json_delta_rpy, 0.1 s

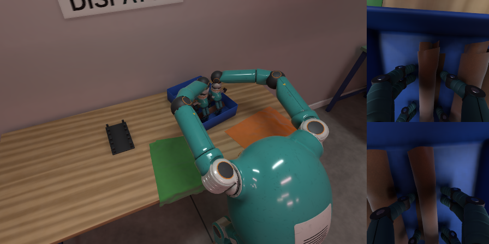R 599 -94 23, -1 -1 -100, -99 -14 1, 49, tips 0 -34 145, 12 33 146, -12 33 146. L 583 8 24, 0 -1 -100, 99 15 -1, 48, tips 0 33 145, 12 -32 146, -12 -32 146. Base. Camera -237 540 977, 62 -31 -72, -44 -90 1

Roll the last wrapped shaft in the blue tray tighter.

{"right": {"position": {"x": 0.2, "y": 0.1, "z": 2.1}, "rotation": {"roll": 0.3, "pitch": -1.0, "yaw": 0.5}}, "left": {"position": {"x": -0.9, "y": -0.3, "z": 2.1}, "rotation": {"roll": 0.1, "pitch": -0.5, "yaw": 0.5}}}
